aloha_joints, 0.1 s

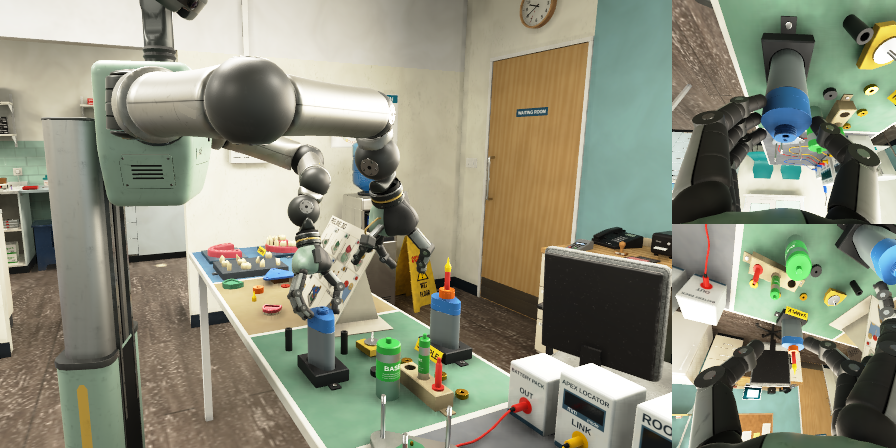R joints 86 62 -87 118 -64 -8 7, 539 -212 288, 32 31 -89, -72 69 -2, 46, tips 0 -33 145, 23 101 130, 0 30 146, -23 98 133. L joints 70 22 -98 116 -58 -29 7, 382 -69 148, 11 -39 -91, 97 26 1, 56, tips 0 40 144, 23 -28 146, 0 -34 147, -23 -28 147. Torso joints 926. Base. Camera 289 -1080 525, 13 98 -17, 99 -13 0
[1.230, 0.384, -1.710, 2.020, -1.009, -0.505, 0.121, 0.45, 0.000, 0.040, 0.144, 0.023, -0.028, 0.146, 0.000, -0.034, 0.147, -0.023, -0.028, 0.147, 1.496, 1.082, -1.517, 2.063, -1.120, -0.134, 0.126, 0.36, 0.000, -0.033, 0.145, 0.023, 0.101, 0.130, 0.000, 0.030, 0.146, -0.023, 0.098, 0.133, 0.926, 0.000, 0.000, 0.000]

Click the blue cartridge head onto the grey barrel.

[1.265, 0.430, -1.681, 2.097, -1.046, -0.476, 0.151, 0.51, 0.000, 0.045, 0.145, 0.023, -0.036, 0.146, 0.000, -0.040, 0.147, -0.023, -0.036, 0.147, 1.480, 1.024, -1.527, 2.060, -1.169, -0.275, 0.377, 0.34, 0.000, -0.032, 0.144, 0.023, 0.103, 0.130, 0.000, 0.028, 0.146, -0.023, 0.102, 0.129, 0.926, 0.000, 0.000, 0.000]
